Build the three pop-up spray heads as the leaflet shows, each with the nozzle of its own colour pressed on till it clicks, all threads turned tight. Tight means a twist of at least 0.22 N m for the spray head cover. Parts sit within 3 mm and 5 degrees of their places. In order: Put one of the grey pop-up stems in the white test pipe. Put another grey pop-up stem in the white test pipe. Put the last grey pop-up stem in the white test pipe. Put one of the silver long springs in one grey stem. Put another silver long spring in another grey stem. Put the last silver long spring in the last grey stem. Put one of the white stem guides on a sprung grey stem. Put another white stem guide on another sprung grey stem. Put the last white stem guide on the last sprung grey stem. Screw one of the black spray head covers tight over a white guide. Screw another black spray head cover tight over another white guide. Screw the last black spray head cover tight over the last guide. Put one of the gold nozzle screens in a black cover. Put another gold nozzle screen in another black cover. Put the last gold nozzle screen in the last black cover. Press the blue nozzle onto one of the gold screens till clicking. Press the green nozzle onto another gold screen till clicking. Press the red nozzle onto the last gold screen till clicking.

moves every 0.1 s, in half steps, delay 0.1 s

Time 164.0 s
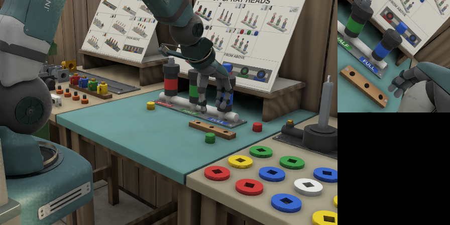C518 R526581498500600500575500567046t515516625i524578625m506577625e457472431

R500550494
R501526498
hold
hold
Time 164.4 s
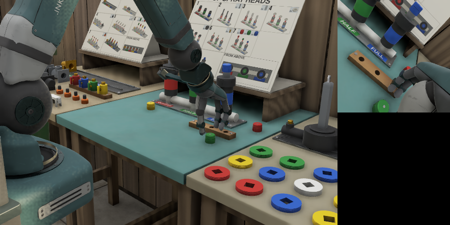C518 R525593496500600500575500567046t515516625i524578625m506577625e462475435

hold
hold
R500510500t500505500i500495500m500496500
R500520500
R500524500t500505500i500495500m500496500
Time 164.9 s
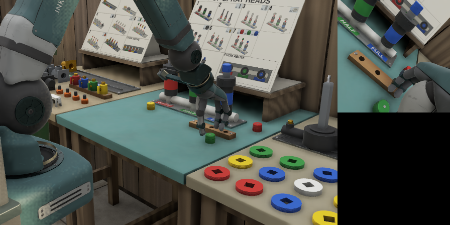C518 R525593496500600500575500567045t515517625i524577625m506576625e463475436

R500520500t500505500i500495500m500496500
R500512500t500505499i500495500m500496500
Rt500505499i500495500m500496500
Rt500505500i500495500m500496500
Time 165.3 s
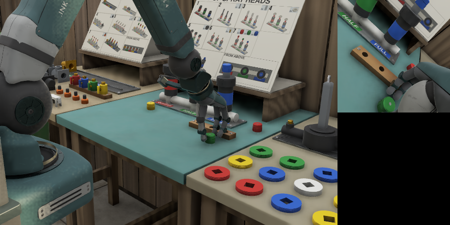C518 R525598496500600500575500567032t515523625i524570625m506571625e465476438

Ri500495500m500496500
Ri500495500m500496500
Rt500504500i500495500m500496500
Rt499500500i499500500m500496500
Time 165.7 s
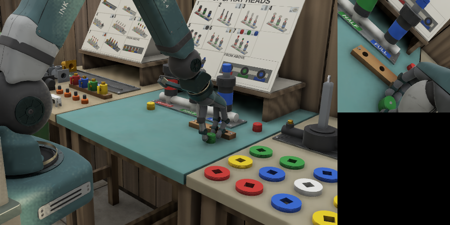C518 R525598496500600500575500567023t516528625i524564626m506566625e465476438

R500496500m500496501
R498480508t500504499i499497499m501500500
R496460522500496500500t501511498i500494499m500498499
R494440546500492500500t501512497i500494499m500498498
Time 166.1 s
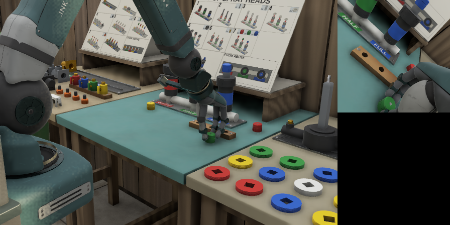C518 R525596497500600500575500567022t515527625i523564626m506563626e464476437

R492428568500488500500t501512497i499494499m500496498
R491426582500486500500i499493498m500495498
R491426589500486500500i499492498
R488430592500486500500
